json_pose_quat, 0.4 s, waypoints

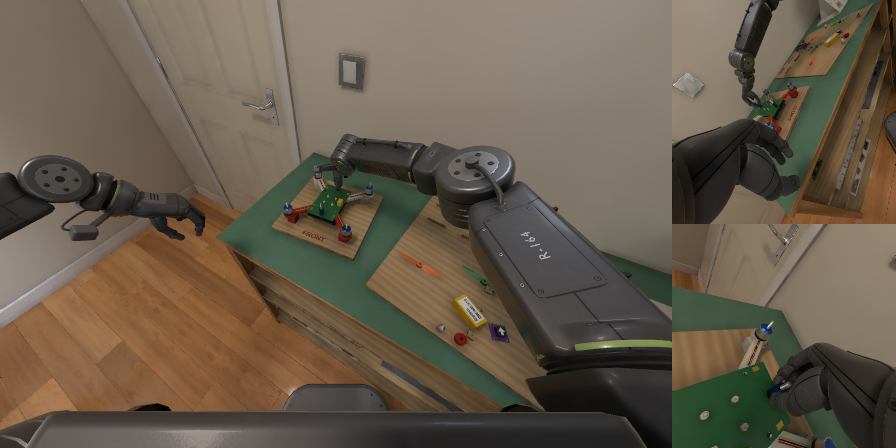R 699 -7 81, 0 0 -100, 100 8 0, 5, tips 13 31 104, 20 50 105, 5 48 105, -9 36 47, -18 35 43. L 430 324 172, 0 -1 -100, -51 86 0, 21, tips 12 -22 104, 20 -56 105, 5 -56 105, -8 -34 55, -18 -33 50. Base. Head 0 50. Camera 131 2 560, 64 0 -77, 0 -100 0
{"right": {"position": [0.699, -0.007, 0.081], "rotation": [0.000, -0.679, -0.734, 0.000], "gripper": 0.005, "thumb": [0.013, 0.031, 0.104], "index": [0.020, 0.050, 0.105], "middle": [0.005, 0.048, 0.105], "ring": [-0.009, 0.036, 0.047], "little": [-0.018, 0.035, 0.043]}, "left": {"position": [0.430, 0.324, 0.172], "rotation": [0.001, 0.262, -0.965, 0.003], "gripper": 0.021, "thumb": [0.012, -0.022, 0.104], "index": [0.020, -0.056, 0.105], "middle": [0.005, -0.056, 0.105], "ring": [-0.008, -0.034, 0.055], "little": [-0.018, -0.033, 0.050]}, "base": [0.000, 0.000, 0.000], "head": [0.002, 0.871]}

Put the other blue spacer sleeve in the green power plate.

{"right": {"position": [0.699, -0.007, 0.079], "gripper": 0.000, "thumb": [0.013, 0.038, 0.102], "index": [0.019, 0.045, 0.103], "middle": [0.005, 0.045, 0.104], "little": [-0.018, 0.035, 0.042]}, "left": {"position": [0.429, 0.323, 0.172], "gripper": 0.022, "index": [0.020, -0.057, 0.105], "little": [-0.017, -0.032, 0.049]}}
